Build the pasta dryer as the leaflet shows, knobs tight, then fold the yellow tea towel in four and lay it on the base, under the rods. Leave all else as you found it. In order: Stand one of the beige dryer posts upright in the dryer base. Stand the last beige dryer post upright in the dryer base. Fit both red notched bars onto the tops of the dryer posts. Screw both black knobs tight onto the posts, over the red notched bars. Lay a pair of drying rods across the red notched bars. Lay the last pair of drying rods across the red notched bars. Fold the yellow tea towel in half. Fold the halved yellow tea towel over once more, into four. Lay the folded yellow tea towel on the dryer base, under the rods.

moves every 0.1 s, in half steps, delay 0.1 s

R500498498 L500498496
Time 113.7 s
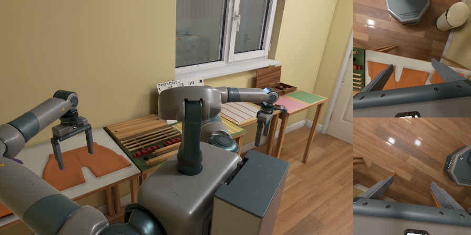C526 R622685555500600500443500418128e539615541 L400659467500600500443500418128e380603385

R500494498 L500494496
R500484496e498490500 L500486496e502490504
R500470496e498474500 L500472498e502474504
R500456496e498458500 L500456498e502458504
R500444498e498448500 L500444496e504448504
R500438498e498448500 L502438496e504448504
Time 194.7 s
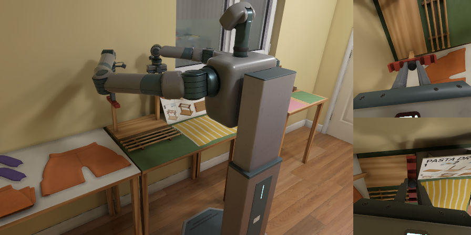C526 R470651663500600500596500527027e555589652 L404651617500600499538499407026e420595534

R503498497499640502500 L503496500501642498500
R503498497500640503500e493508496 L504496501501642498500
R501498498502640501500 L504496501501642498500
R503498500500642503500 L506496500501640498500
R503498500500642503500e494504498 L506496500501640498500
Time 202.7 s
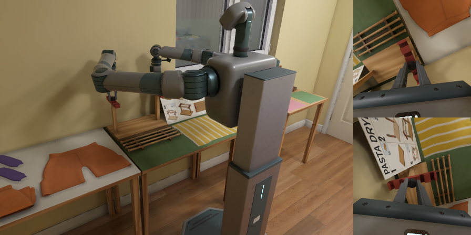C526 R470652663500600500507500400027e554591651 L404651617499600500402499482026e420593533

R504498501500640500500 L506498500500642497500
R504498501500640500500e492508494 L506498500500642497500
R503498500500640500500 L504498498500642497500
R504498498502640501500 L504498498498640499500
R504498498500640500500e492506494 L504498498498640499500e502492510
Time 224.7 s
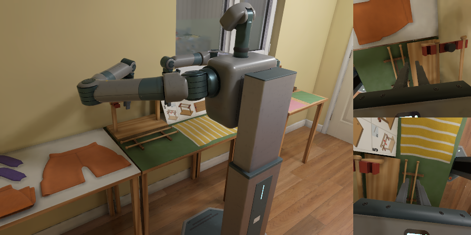C526 R490663617500600500556500417022e565593658 L430657595488597519446478581022e414596502

R515614479 L516626482
R514614480 L513626485
R513612482 L512626486
R511602483e502560486 L510618488e512548502
R509590489e502552486 L509608489
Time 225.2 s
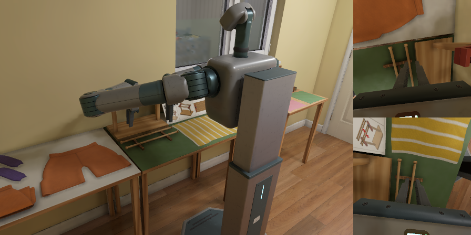C526 R492688613500600500556499417022e566609656 L433685591488598518445479581022e415608498

R507570495e502538488 L505582494
R505550497 L505558497
R504526498 L504530498
hold
L503502500
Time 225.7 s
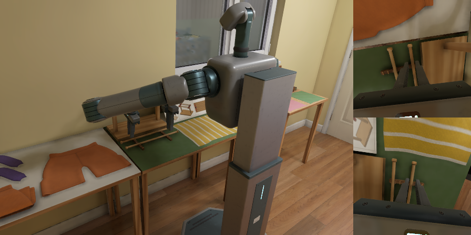C526 R493700612500600500556500417022e566617654 L433700590488598518445478581022e417615499

L503498500
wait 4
R502498501
hold
hold
hold
R503502500 L502502501499500502500
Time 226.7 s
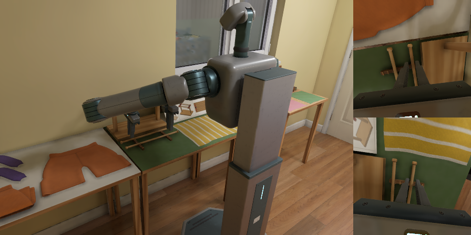C526 R493700612500600500556500417022e566617654 L433700590488598518445478581022e417615499

R503522500500498500500 L499522504
R504544501 L497544510
R504556501 L494554510
R504552501 L492550512
R503534500 L496532507
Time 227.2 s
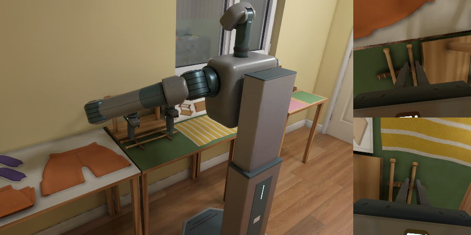C526 R493708613500600499557499418022e566621652 L432707592488598518445479581022e418618501

L500514503
hold
hold
R503498500502500501478 L503498500500500500478
L503498500
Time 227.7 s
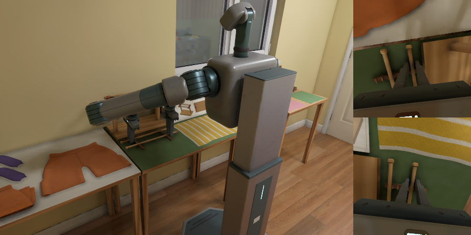C526 R493711613500600500557500418022e566623651 L432710593488598518445478581022e419620502

R503498500
hold
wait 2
R503480500 L503472500
R503460500 L503442500
R500432500 L500404503
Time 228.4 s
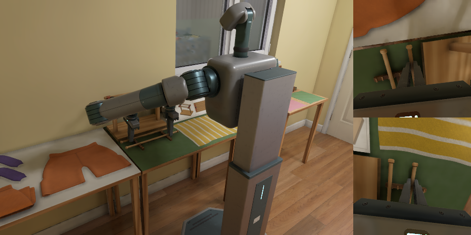C526 R493709613500600500557500418011e567623652 L432709593488598518445479581010e419620502

R497414503 L499382504
R495402509e493440518 L499368504
R491398513 L498364506
R490396518 L496364507e486438507
R487396518 L496364507
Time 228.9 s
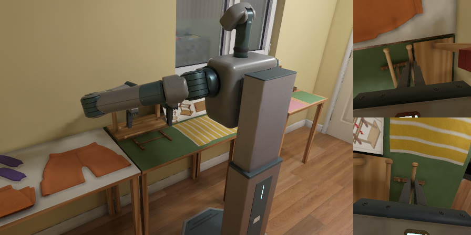C526 R492691614500600500557500418011e566613655 L431683594488598518445478581010e416610500

R489396519 L496364507
R487396518 L496366507
R487396518 L493366515
R487396518 L486372525
R485400521 L470390548499502502500
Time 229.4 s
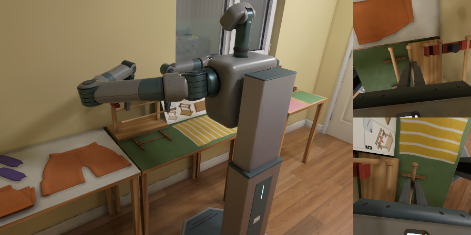C526 R489669619500600500557500418011e565600657 L429655596488598518445478581010e414597502

R483404530500502500500e490440499 L455416572e504458569
R472414542e490446497 L442448593
R465428557e484452494 L435474605
R456452567 L431490609
R453476573 L429500608
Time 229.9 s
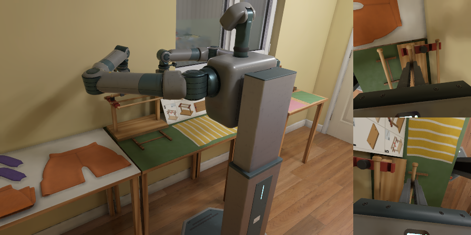C526 R483651627500600500556500417011e563587657 L418641613488598517446480582010e415589516

R455492569 L439516593
R461500561 L453532573
R470504548 L471544546
R479502534 L485544524
R489502519 L495532509
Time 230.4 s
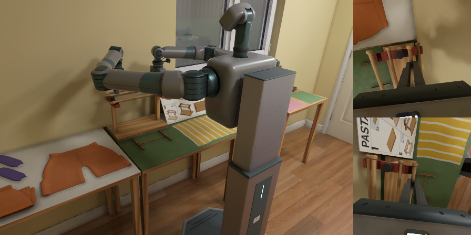C526 R473649641500600500556499417011e558586654 L407646630488598517446479581010e419591533

hold
R503498503
hold
hold
hold
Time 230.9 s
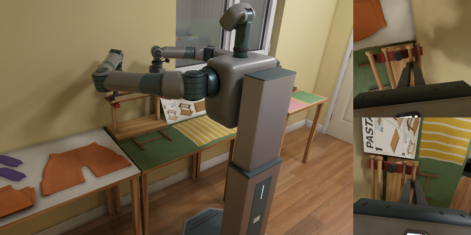C526 R472650643500600500556500417011e557586653 L406649631487598517446478581010e420593534

hold
R503502497499502502500 L503502497501500498500
R503508497 L501506496
R504514498 L501514496
R503520500 L503518497
R503524500 L504524498
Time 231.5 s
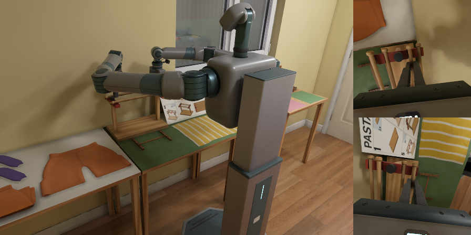C526 R472652642500600500556500417011e557587654 L406651630488598518446478581010e420594533

R503526500 L504524498
R504518498 L503518500
hold
hold
hold
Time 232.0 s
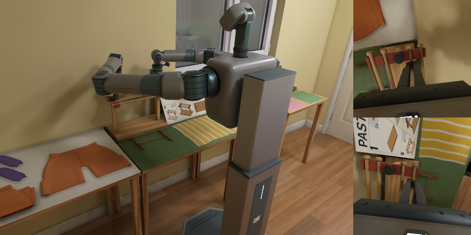C526 R472656642500600500556500417011e557590654 L406655630488598518446478581010e420596533

hold
R503500500498500499511 L503498500500500500512
hold
hold
R501496498
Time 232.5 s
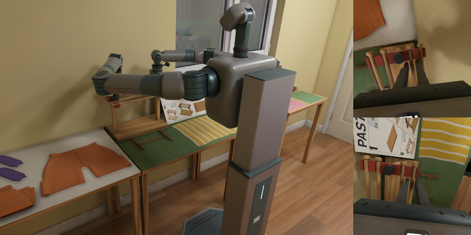C526 R472656642500600499556499417022e557590653 L406656630488598518446478581022e420596533

R503494497 L505492497
R503482500 L508470494502498501500
R503466500502502501500e498476499 L513446488500496500500
R504446501502506501500 L535436474500488497500
R511434499500514500504 L563442459500480494500
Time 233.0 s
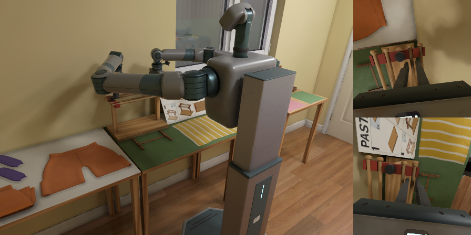C526 R472653642500600500555500417022e557588653 L407650629488598518445478580022e419595532

R530444502500522500500 L594464448501474493500e489488467
R553462506500528500504 L610482441501472493500
R572480508500530500500 L621496438498472493500
R583488510500532500504 L627502437496472492503
R586492510498532499500e568498537 L628504438498472490500
